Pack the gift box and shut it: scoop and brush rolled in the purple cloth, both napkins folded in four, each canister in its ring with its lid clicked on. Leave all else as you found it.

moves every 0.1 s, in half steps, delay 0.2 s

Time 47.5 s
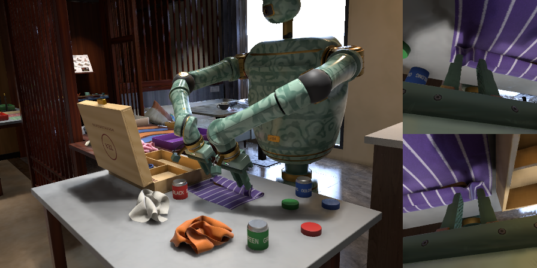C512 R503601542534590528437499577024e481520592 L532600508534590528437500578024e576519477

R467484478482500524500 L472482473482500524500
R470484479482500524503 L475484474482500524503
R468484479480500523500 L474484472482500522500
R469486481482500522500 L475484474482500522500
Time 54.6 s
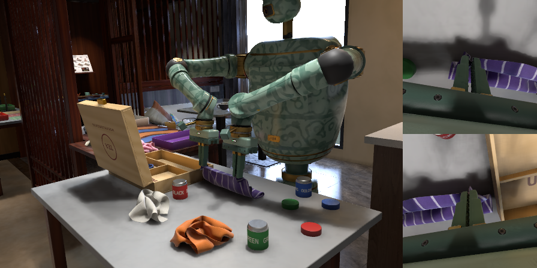C512 R498590537491599491436501577002e474506602 L526590503490599493437499578006e586507470

R525494526497500508500 L530494521494500505500
R521498521496502506500 L526498517495500504500
R514498516498502505500 L518500511497498504500
R507500510 L511500506496498502500
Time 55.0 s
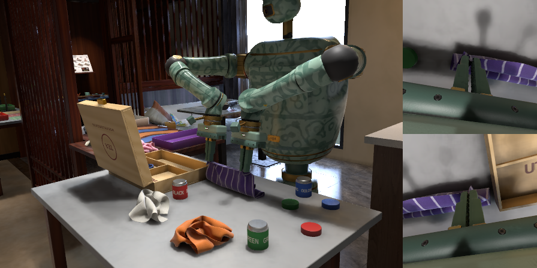C512 R503588542487598488436501577002e474503603 L532587508485598489437499578006e588505469

R503500505501500502500 L507500501497500499500
hold
hold
hold
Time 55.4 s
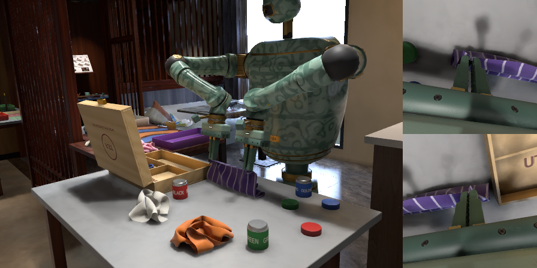C512 R506588544485598486436501577002e474503603 L535587510483598487437499578006e589504469

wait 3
R503502507 L508504503
R510506511501502502500 L514506507
R517508517500502504500 L521508512497498499500
R521510521 L526510517496498502500
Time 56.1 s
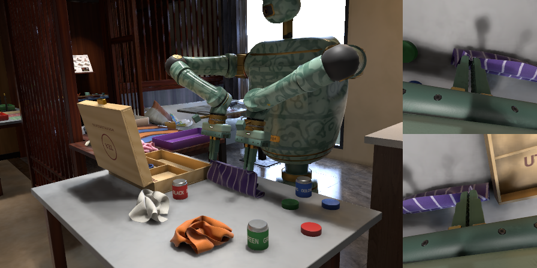C512 R506588544485598486436501577002e474503603 L535587510483598487437499578006e589504469

R524512524500500504500 L529512520
R524514522 L529514520496500500500
R524516522502502504500 L526518519
R522520523 L526522519
